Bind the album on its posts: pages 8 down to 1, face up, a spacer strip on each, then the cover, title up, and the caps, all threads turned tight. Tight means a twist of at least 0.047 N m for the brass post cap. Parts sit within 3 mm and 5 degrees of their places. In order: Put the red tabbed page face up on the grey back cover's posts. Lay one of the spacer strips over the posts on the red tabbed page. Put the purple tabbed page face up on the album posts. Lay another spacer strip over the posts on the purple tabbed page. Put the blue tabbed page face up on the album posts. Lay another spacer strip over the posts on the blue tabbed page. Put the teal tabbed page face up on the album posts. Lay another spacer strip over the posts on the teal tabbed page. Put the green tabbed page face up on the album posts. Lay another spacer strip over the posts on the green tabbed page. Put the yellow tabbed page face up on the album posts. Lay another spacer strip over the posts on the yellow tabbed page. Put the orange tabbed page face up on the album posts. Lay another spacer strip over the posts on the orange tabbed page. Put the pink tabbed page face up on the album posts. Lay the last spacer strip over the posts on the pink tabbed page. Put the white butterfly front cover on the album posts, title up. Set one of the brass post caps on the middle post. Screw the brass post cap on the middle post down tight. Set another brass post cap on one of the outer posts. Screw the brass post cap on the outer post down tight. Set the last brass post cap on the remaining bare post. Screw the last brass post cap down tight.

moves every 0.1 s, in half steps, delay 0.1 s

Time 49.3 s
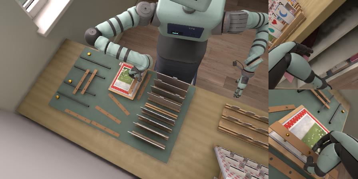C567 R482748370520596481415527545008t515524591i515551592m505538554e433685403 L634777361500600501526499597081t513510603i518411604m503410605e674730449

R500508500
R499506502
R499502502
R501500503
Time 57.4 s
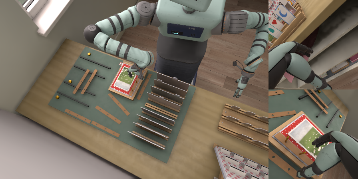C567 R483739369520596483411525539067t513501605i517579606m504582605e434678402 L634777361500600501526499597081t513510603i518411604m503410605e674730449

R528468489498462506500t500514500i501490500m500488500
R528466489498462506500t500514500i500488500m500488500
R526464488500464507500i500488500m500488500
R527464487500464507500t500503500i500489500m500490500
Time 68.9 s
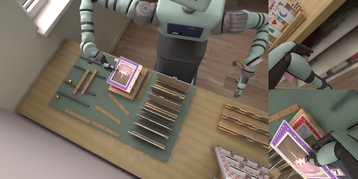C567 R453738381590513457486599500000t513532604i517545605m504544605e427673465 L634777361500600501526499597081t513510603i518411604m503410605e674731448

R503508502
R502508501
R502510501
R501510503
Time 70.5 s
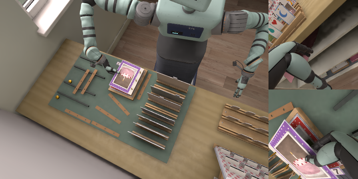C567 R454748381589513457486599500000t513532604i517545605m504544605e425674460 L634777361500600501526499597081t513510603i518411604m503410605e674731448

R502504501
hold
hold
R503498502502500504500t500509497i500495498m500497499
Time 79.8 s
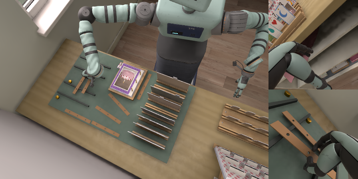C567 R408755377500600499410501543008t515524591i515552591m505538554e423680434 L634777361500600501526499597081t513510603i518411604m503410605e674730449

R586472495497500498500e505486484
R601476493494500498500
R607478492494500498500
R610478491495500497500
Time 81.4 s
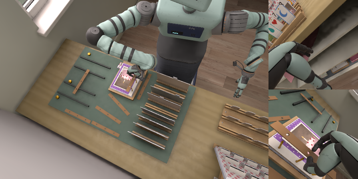C567 R479743371504599487410509543008t515524591i515552591m505538554e438677398 L634777361500600501526499597081t513510603i518411604m503410605e674730449

hold
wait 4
R502500501502500501500
R507504500505502503500
R511508498508504503500
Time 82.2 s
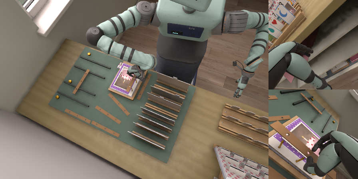C567 R479743371504599487410509543008t515524591i515552591m505538554e438678398 L634777361500600501526499597081t513510603i518411604m503410605e674730449

R512508496509502501500
R508506498
R503506499502500501500
R501506503
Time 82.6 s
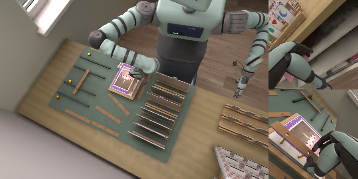C567 R482746370502600493411505545008t515524591i515552591m505538554e441679394 L634777361500600501526499597081t513510603i518411604m503410605e674730449

R501504503
R499502502
Rt501504497i500497499
R499500502
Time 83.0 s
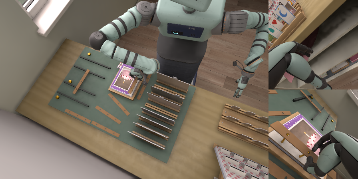C567 R482747370502600493411505545008t515524591i515552591m505538554e441680393 L634777361500600501526499597081t513510603i518411604m503410605e674730449

hold
hold
hold
hold
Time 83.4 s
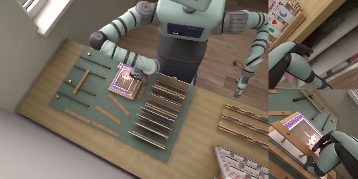C567 R482747370502600493411505545008t515525590i515553592m505538554e441680393 L634777361500600501526499597081t513510603i518411604m503410605e674730449

R501500503
R501504503
R501508503
R499508502t500502499i501495498
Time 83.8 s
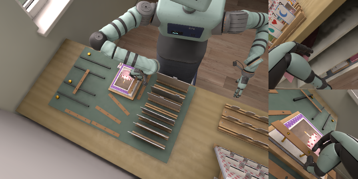C567 R482748370502600493411505545008t515525590i515553592m505538554e441681393 L634777361500600501526499597081t513510603i518411604m503410605e674730449

R499504502
hold
hold
hold
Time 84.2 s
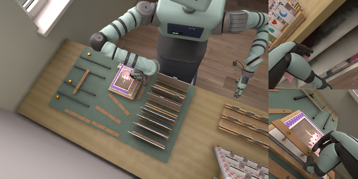C567 R482750370502600493411505545008t516525590i515553592m505538554e441682392 L634777361500600501526499597081t513510603i518411604m503410605e674730449

R499494502
R499492502
R499490502
R501490503
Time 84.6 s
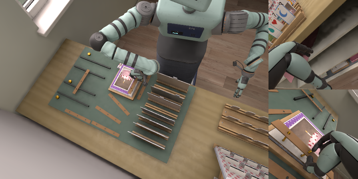C567 R482749370502600493411505545008t516525590i515553592m505538554e441681392 L634777361500600501526499597081t513510603i518411604m503410605e674730449

hold
R499496502
hold
hold
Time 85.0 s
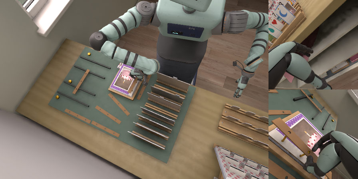C567 R482748370502600493411505545008t515525590i515553592m505538554e441681393 L634777361500600501526499597081t513510603i518411604m503410605e674730449

hold
R499500502500498500500
R499504502
R501508503
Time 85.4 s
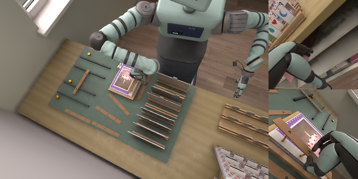C567 R482748370502600493410505544008t516525590i515553592m505538554e441681393 L634777361500600501526499597081t513510603i518411604m503410605e674730449

R501510503
R499510502
R499506502
R499502502
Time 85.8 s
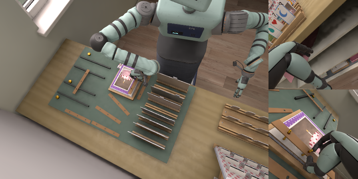C567 R482751370502600493410504544008t516525590i515553592m505538554e441682392 L634777361500600501526499597081t513510603i518411604m503410605e674730449

R499500502
Rt499502499i501495497
hold
hold
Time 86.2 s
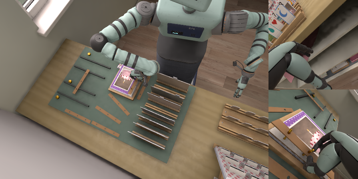C567 R482751370502600493410504544008t516525590i515552592m505538554e441683392 L634777361500600501526499597081t513510603i518411604m503410605e674730449

R501496503
R501494503
R499490502
R499488502
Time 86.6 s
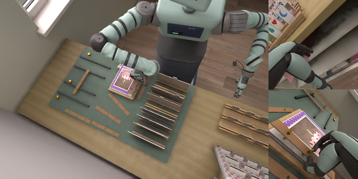C567 R482751370502600493410505544008t515524591i515552591m505538554e441683392 L634777361500600501526499597081t513510603i518411604m503410605e674730449

R501490503
hold
R499496502
R499496502
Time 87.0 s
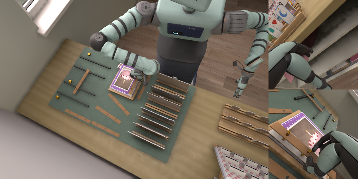C567 R482750370502600493410505544008t515524591i515552591m505538554e441682392 L634777361500600501526499597081t513510603i518411604m503410605e674730449

hold
hold
R499500502
R499502502
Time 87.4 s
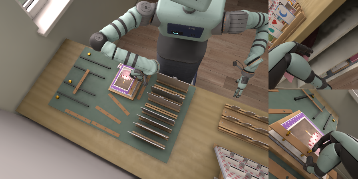C567 R482749370502600493410505544008t515524591i515552591m505538554e441681392 L634777361500600501526499597081t513510603i518411604m503410605e674730449

R501508503
R501516503
R499520502
R499520502
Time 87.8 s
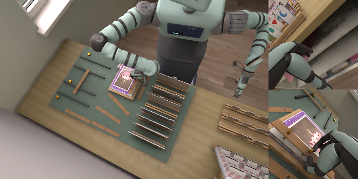C567 R482752370502600493410504544008t515524591i515552591m505538554e442683392 L634777361500600501526499597081t513510603i518411604m503410605e674730449

R499516502
R501510503
R499510502
hold
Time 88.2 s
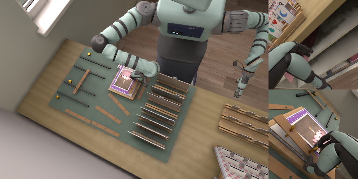C567 R482755370502600493410505544008t515524590i515553590m505538554e442685391 L634777361500600501526500597081t513510603i518411604m503410605e674730449

hold
R498506503
R498502503
R498498503
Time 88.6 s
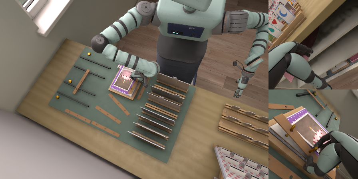C567 R482755370502600493410505544008t515524590i515553590m505538554e442685391 L634777361500600501526499597081t513510603i518411604m503410605e674731449

R498492503
R498488503
R499484502
R499482502
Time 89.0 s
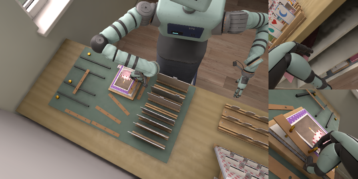C567 R482754370502600493410505544008t515524591i515552591m505538554e441684392 L634777361500600501526499597081t513510603i518411604m503410605e674730449

R499484502
R501488503
R501490503
hold
